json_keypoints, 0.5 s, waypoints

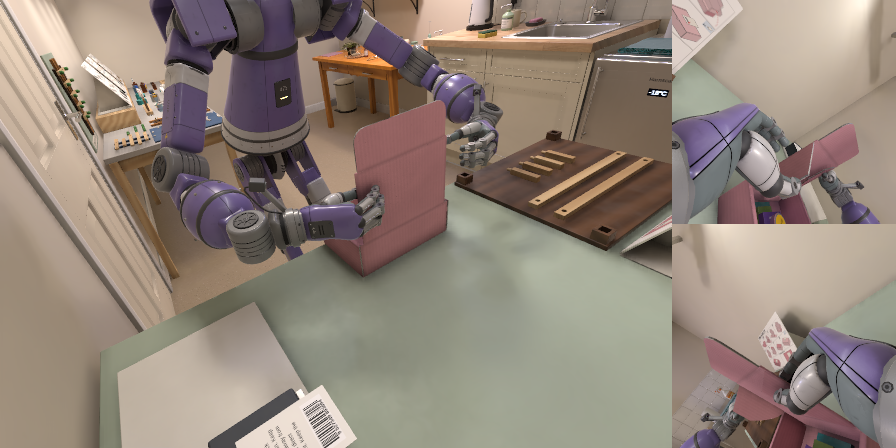R 520 -142 966, -14 99 0, 99 14 0, 2, tips 13 33 123, 18 50 124, 5 51 124, -12 51 120. L 520 105 960, -24 -97 1, -97 24 0, 47, tips 15 -16 124, 21 -78 125, 4 -79 125, -13 -78 121. Base. Camera 906 -501 1261, -68 48 -56, 64 75 -14
{"right": {"points": [536.4, -261.3, 966.2, 508.8, -144.0, 965.8, 531.0, -140.9, 965.8], "thumb": [12.9, 33.0, 123.1], "index": [18.4, 50.0, 123.9], "middle": [5.0, 50.8, 124.0], "ring": [-12.2, 50.7, 119.9]}, "left": {"points": [548.8, 221.1, 959.3, 487.7, 112.5, 960.2, 553.0, 96.5, 960.3], "thumb": [15.1, -16.1, 124.3], "index": [21.3, -78.2, 125.2], "middle": [4.0, -78.6, 125.2], "ring": [-12.7, -77.7, 121.4]}, "base": [0.0, 0.0, 0.000]}

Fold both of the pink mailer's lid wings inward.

{"right": {"points": [536.5, -261.4, 966.0, 509.9, -144.0, 965.5, 529.7, -141.2, 965.5], "thumb": [16.2, 58.7, 112.2], "index": [19.6, 36.3, 117.2], "middle": [4.9, 44.3, 120.0], "ring": [-12.1, 50.4, 119.9]}, "left": {"points": [581.2, 178.6, 959.2, 508.3, 78.0, 959.7, 568.6, 55.0, 959.7], "thumb": [15.2, -16.9, 124.3], "index": [20.7, -76.4, 125.2], "middle": [4.0, -76.6, 125.2], "ring": [-12.7, -76.9, 121.4]}, "base": [0.1, 0.0, 0.000]}
